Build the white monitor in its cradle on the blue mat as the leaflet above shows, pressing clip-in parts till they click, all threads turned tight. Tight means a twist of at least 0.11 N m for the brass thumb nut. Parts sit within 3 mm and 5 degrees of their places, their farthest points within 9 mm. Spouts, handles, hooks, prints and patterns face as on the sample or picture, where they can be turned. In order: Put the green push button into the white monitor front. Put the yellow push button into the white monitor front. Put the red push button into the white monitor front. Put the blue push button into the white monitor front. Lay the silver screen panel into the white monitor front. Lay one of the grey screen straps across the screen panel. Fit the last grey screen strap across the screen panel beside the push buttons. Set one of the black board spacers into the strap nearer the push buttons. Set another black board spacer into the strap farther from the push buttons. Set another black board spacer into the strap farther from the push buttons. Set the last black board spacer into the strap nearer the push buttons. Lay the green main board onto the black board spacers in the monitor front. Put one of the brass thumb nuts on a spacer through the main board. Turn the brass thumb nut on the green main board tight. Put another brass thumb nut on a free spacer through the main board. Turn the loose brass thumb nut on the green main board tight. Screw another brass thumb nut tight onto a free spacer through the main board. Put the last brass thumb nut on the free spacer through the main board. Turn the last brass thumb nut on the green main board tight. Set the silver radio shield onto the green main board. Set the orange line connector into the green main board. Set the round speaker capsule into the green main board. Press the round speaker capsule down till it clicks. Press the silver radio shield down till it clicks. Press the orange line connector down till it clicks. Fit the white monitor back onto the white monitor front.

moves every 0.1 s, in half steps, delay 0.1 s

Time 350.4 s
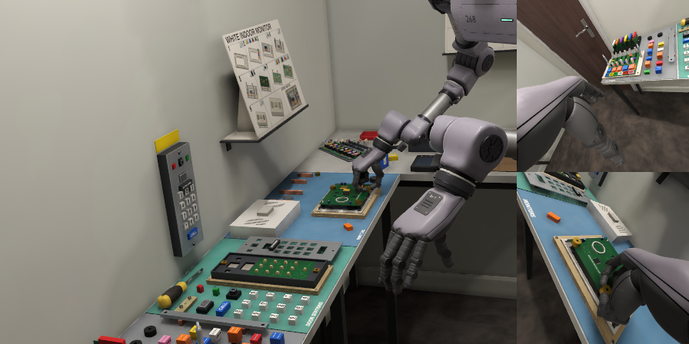C518 R566673704499600500401499486003t511532608i522556609m505544564r488542556l473539552e657583728 L551625477500600500593500536096t515512623i526395624m505394625r484394622l460398603e639593530

R497500510502502498500t502505498i499496498m500500501r500500501
Rt500499500i500501500r500499501l500500501
hold
Rt501499500
Rt501499500i500502500
R497496510t501497499i501504500
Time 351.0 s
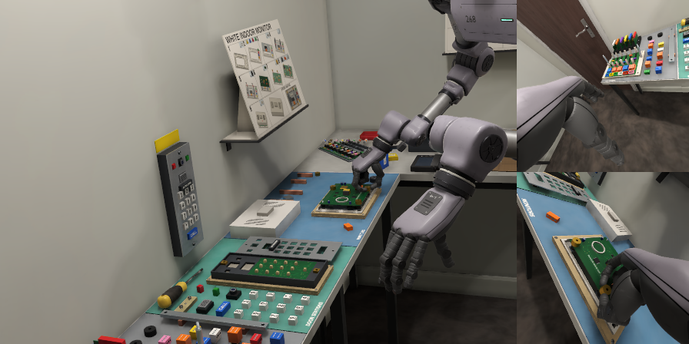C518 R566673704500600500401500487005t511530608i522556609m505544565r488541557l473539553e657583727 L551625477500600500593500536096t515512623i526395624m505394625r484394622l460398603e639593530

R497484510500502500500t502493500i501511500m500500503r500499503l500499502
R494472515500504500500t503494500i501513500m500500506r500499505l500499504
R489472527500510500500t503498501i501507501m500500506r500499506l500499505
R482480549500518500500t502501500i500501500m500500506r500500505l500500504
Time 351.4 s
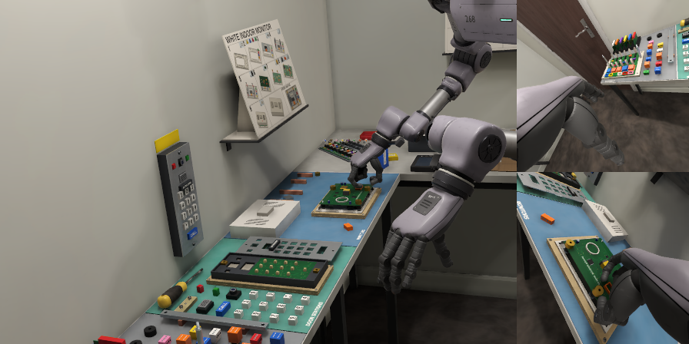C518 R565669708500600500400500490017t514524608i523569609m505544570r489540562l473538556e656580733 L551625478500600500593500536096t515512623i526395624m505394625r484394622l460398603e639593531

R469490576500524500500t501502500r500500504l500500503
R463502591500528500500t501501500i500499500
R461506595500532500500m500500501
R461506595502536500500
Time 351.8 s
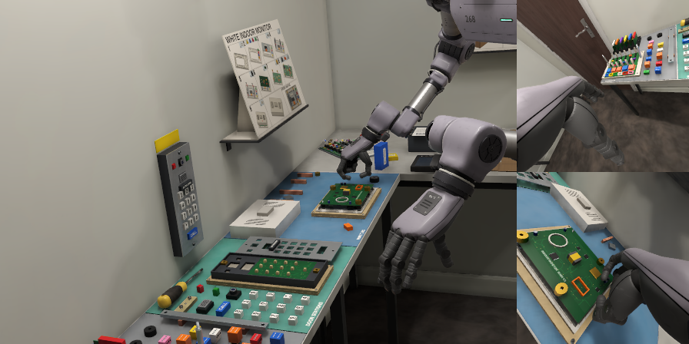C518 R558668725500600500401500510015t515526608i523567610m505544574r489540566l473538559e645573744 L551625478500600500593500536096t515512623i526395624m505394625r484394622l460398603e639593530

R459506598502536500500
R459506596500536500500
R461506593500536500500
R461506597502536502500
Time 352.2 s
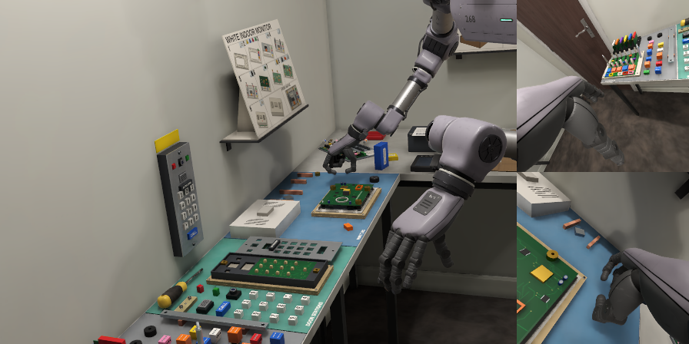C518 R549669746500600499407501536015t515526608i523567610m505544574r489540566l473538559e635571748 L551625478500600500593500536096t515512623i526395624m505394625r484394622l460398603e639593530

R461508597502534502500
R461508595502534500500
R461506595502534500500
R462506589502530500500
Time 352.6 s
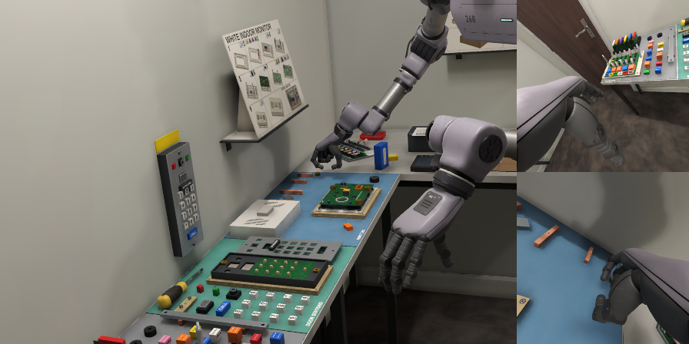C518 R540670767500600500419500559015t515526608i523567610m505544574r489540566l473538559e626574748 L551625478500600500593500536096t515512623i526395624m505394625r484394622l460398603e639593530

R469514574500526500500
R478520551500520500500
R489528525502512500500
R497530508502506500500
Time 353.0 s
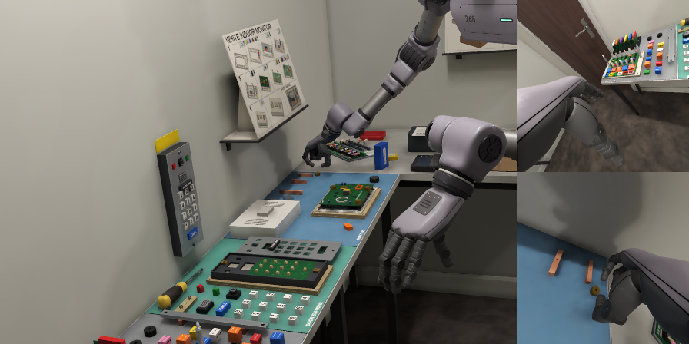C518 R535674779500600500429500570015t515526608i523567610m505544574r489540566l473538559e618580743 L551625478500600500593500536096t515512623i526395624m505394625r484394622l460398603e639593530

R500522498
hold
R500502500
hold
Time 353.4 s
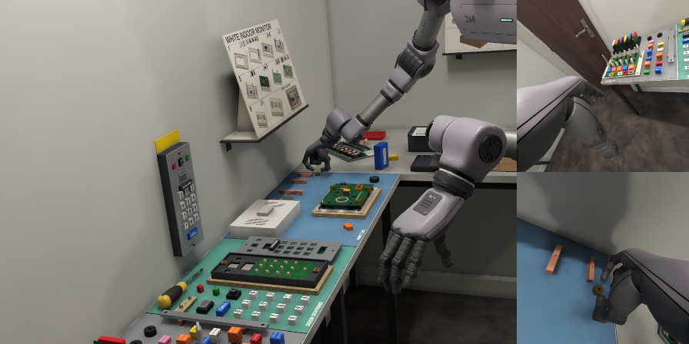C518 R535677779500600500429500571015t515526608i523567610m505544574r489540566l473538559e616583740 L551625478500600500593500536096t515512623i526395624m505394625r484394622l460398603e639593530

hold
hold
R498508500
R496516500
R496518500
